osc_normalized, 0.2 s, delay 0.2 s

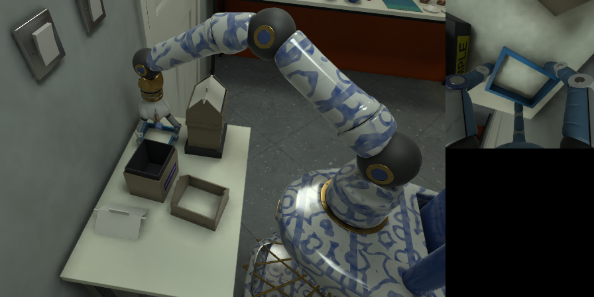R 640 -107 18, 0 0 -100, 100 9 0, 95, tips 0 -56 147, 49 25 146, -49 25 146. Camera 290 451 656, 16 -66 -74, -95 -30 6

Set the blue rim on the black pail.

[0.000, 0.003, 0.142, 0.000, 0.000, 0.123, -0.12, 0.000, 0.000, 0.000, 0.000, 0.000, 0.000, 0.000, 0.000, 0.000]
